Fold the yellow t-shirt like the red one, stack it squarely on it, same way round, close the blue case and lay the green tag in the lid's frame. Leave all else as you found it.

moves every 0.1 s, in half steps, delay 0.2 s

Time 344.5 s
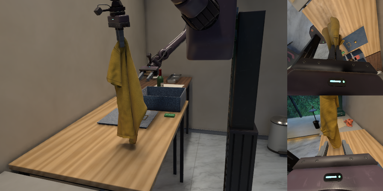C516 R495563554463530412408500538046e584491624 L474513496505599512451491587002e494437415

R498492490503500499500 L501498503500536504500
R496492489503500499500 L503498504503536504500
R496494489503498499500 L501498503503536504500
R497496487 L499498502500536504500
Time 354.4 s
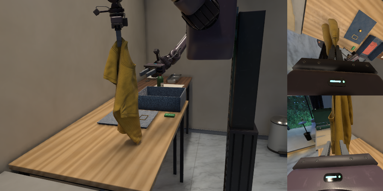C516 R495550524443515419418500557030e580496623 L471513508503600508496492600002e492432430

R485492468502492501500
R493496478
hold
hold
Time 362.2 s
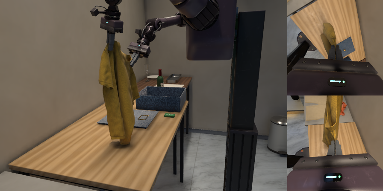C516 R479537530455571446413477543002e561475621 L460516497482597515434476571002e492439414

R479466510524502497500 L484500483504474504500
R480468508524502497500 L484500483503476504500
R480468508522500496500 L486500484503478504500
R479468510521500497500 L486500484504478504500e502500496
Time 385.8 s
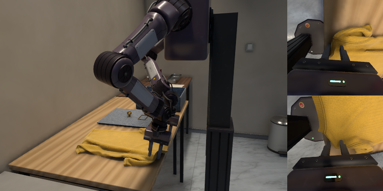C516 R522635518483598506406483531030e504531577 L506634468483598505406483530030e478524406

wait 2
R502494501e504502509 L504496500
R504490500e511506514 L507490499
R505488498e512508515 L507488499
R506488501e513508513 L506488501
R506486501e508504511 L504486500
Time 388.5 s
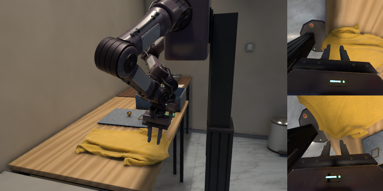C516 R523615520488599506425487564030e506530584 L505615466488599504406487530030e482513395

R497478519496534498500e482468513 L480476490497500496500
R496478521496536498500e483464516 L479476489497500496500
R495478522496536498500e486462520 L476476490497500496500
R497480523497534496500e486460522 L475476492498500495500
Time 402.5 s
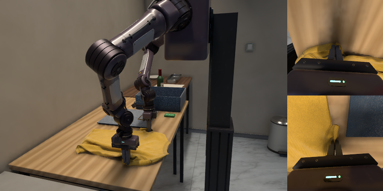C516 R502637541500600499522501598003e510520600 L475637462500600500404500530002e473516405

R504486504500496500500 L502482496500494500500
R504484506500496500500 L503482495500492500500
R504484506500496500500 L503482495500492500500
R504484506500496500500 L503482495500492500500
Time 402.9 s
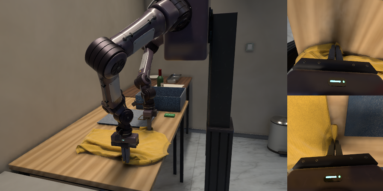C516 R502634542500600500519500598003e510518602 L475634461500600500403500525002e474514403

R505486507500496500500 L504484493499490502500
R504488509501494498500 L503488490499490502500
R504490511503494499500 L503490490500490500500
R506494510500492500500 L504492488500488500500
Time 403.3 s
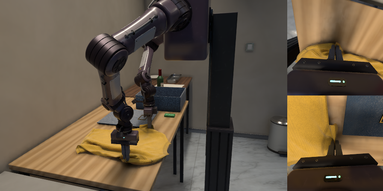C516 R503631543500600500516500599003e510515603 L476631459500600500402500518002e475512400

R508496511500490500500e512500513 L505496487500486500500
R507498513500486500500e515502514 L505498482502482501500
R508500515500484500500e515500514 L505500478502480501500
R509500518499484502500e517498515 L506500474500480500500
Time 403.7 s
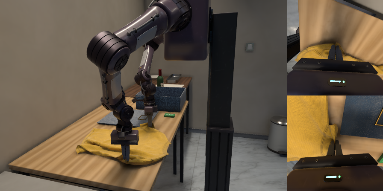C516 R504630546501600501508499600003e512515606 L476630456500600500400500507002e477511397

R510500521499482502500e518496518 L506500471500480500500
R510502521500482500500e517498515 L506500470500478500500
R510502521500482500500e517498515 L507500468500478500500
R510500521500484500500e517498515 L505500469499480502500
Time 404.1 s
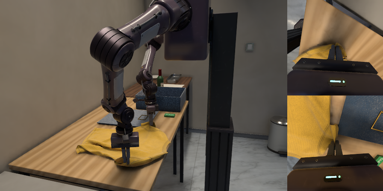C516 R505631550500600500495500600003e516514609 L477630449500600500400500491002e481508393

R508500520500484500500e517498515 L506502471499480502500
R508502515500482500500e515500510 L506502474500480500500
R508502515500484500500e513500509 L505502478500480500500
R507502513500484500500 L504502484500480500500
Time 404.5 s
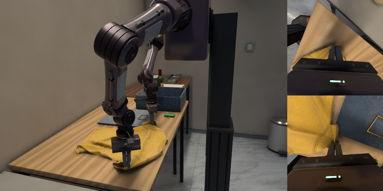C516 R507631554500600500482500598003e519514612 L478631443500600500403500476002e484506390

R504504509500484500500 L504502488500482500500
R503504504500490500500 L503502495500488500500
R502502501500494500500 L501504498500492500500
R504504502 L502506501
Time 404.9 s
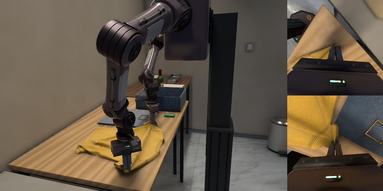C516 R507632556500600500472500596003e520514613 L478631440500600500407500464002e485505389

R504506502 L503510499
R504506502 L503512499
R502506501 L502514501
R502506501 L502512501
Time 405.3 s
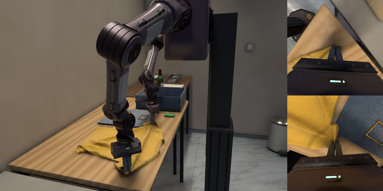C516 R508633556500600500471500596003e520514613 L478634440500600500407500462002e485506389

R502506501 L502510501
L503506499
hold
hold
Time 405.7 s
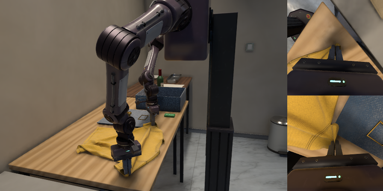C516 R507634556500600500471500596003e520515612 L478636440500600500407500462002e484508390

hold
R502492496500502500500 L504498502
R503484490500506500500 L504498504
R503480486500508500500 L504498504
R504476484499508502500 L506498505
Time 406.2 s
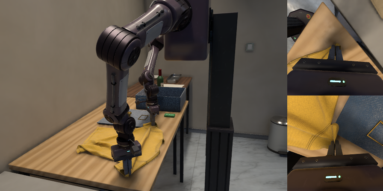C516 R507633555500600500472500596003e520515612 L478636440500600500407500462002e484508391

R502474483499510502500 L506498505
R502474483500512500500 L506498505
R502476483500510500500 L506498505
R502476483500510500500 L506498505
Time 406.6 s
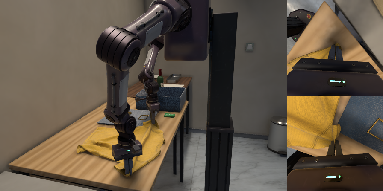C516 R508628551500600500479500598003e520514612 L479636441500600500407500462002e484509391

R501478485500508500500 L505498503497500501500
R502482487500506500500 L505500503
L504500502500500500500
L502498501
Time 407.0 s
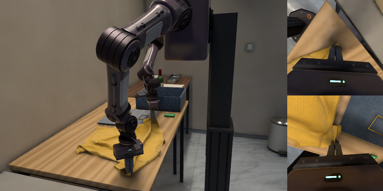C516 R508623548500600500486500599003e519514612 L480636442500600499407499462002e484509391

hold
hold
R503498499500502500537 L502498501500500500538
hold
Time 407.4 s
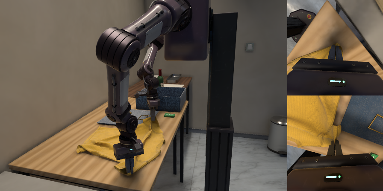C516 R508622547500600500487500599003e518514612 L480636442500600500407500463002e484509391

hold
R504500502
hold
hold
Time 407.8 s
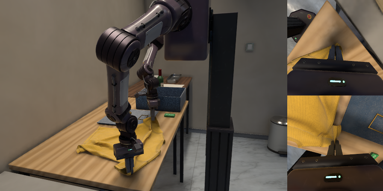C516 R508622547500600500488500599018e518514612 L480636442500600500407500463002e484509391

hold
hold
hold
hold
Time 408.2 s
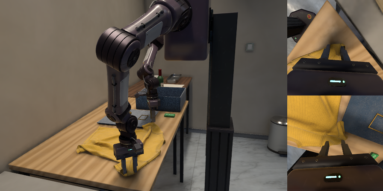C516 R508622547500600500488500599040e518514612 L480636442500600500407500463040e484509391

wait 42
R502490501 L503490499
R502482501499502502500 L501480498500504500500
R504476502499504502500 L501476498
R505476503500506500500 L503474499500504500500
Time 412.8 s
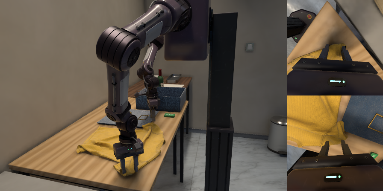C516 R508620547500600500488500599040e519513612 L480634442500600500407500464040e484508390

R505474503500506500500 L502470501500506500500
R505472503500506500500 L500468500500508500500
R505472503500508500500 L500466500500508500500
R507472504500510500500 L502466501500508500500
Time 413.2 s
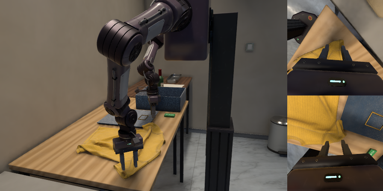C516 R508614547499600500493500600040e520511614 L480628442500600500405500468040e486504388

R510470507500520500500 L498464504500514500500
R510470507500530500500 L492462507500522500500
R512472508500536500500 L482462513500526500500
R515472510500538500500 L475462519500526500500
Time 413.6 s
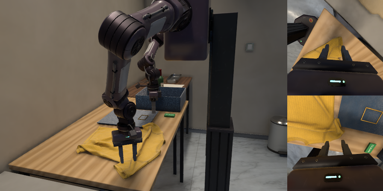C516 R510608548499600500508500600040e522509617 L479620442500600500402500479040e488500386

R519472512500538500500e513484513 L465462525499526502500
R519474512500538500500e515484514 L459462528500526500500
R520474514500536500500 L452464532500526500500
R521476515500534500500 L446464536500524500500e464504527
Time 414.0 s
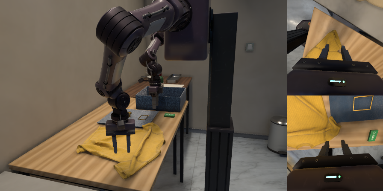C516 R513602551499600500537500593040e526506620 L471612447500600500400500499040e485498387

R520478517500532500500 L445466537498522499500e458504530
R521480515500532500500 L444468539498522499500e457502532
R521482515500530500500 L445470537500520500500
R520482514500526500500 L446470536499518502500
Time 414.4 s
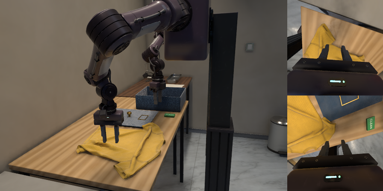C516 R517597554499600500559501581040e532504623 L459604455500600500401500517040e477499393

R521484513500524500500 L452474534499518502500
R517488511500520500500 L458478530500514500500
R511494505500512500500 L476486517500508500500
hold
